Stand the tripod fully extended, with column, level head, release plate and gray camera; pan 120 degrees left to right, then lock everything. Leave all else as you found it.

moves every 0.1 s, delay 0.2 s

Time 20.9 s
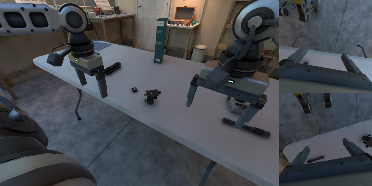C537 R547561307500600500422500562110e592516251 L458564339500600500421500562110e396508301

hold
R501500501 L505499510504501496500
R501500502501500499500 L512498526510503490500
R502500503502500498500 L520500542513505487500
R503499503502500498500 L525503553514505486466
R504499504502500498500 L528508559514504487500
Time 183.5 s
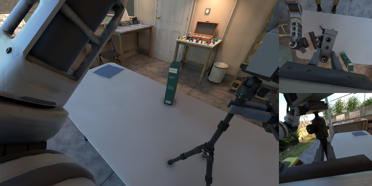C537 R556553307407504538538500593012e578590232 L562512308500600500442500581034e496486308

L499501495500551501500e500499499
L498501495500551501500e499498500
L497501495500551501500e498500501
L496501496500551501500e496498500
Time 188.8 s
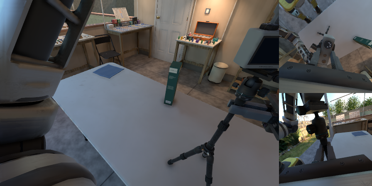C537 R556553307407504538538500593012e578590232 L559512306499600500501500600034e490476300

L500500500499554500500
L500500499499554500500e501506508
L500500500499554500500
L500500499499554500500e502507507
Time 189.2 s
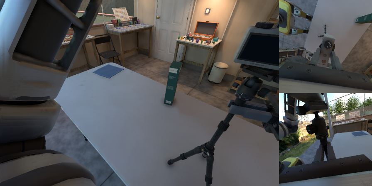C537 R556553307407503538538500593012e578590232 L559512306500600501560500580034e491479304

L500500499499554501500
L499500499499554501500
L499500499499554501500e502507506
L499500500499554501500
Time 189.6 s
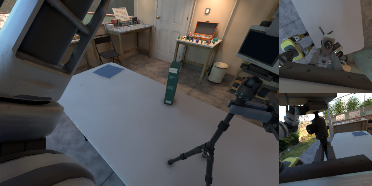C537 R556553307407504538538500593012e578590232 L559512306500600501599500512034e492482307

L499500499499554501500e503506505
L499500500499554501500
L498500499500554501500
L498500500500551501500e504506503
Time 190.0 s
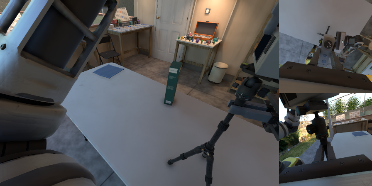C537 R556553307407504537537500593012e578590232 L559512306501600501577500437034e493485310

L498500500500546502500
L499500500500533502500
L499500500500516501500
L498500500500504501540
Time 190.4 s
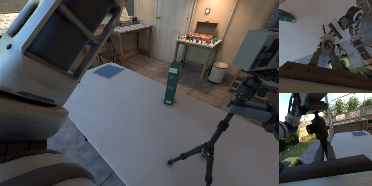C537 R556553307407504537537500593012e578590232 L559512306501600500513500401034e494488312

L498500500500500501540
L499500501500499502540
L499500501500499502540
L499500500500499501540
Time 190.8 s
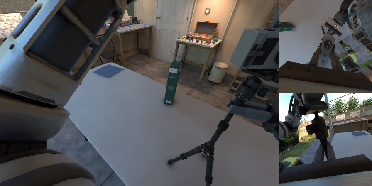C537 R556553307407504537537500593012e578590232 L559512306501600500498500400034e494488312

L498500500501499501540
R500500500 L499500500501500501529
L500500500500500501500
hold
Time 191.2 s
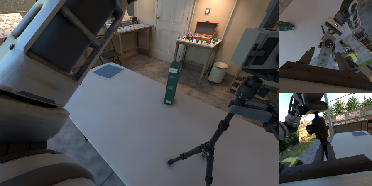C537 R556553307407504538538500593012e578590232 L559512306501600500499500400074e494488312

hold
L500497500500488500500e498495496
L500491500500466500500
L500486500500451500500
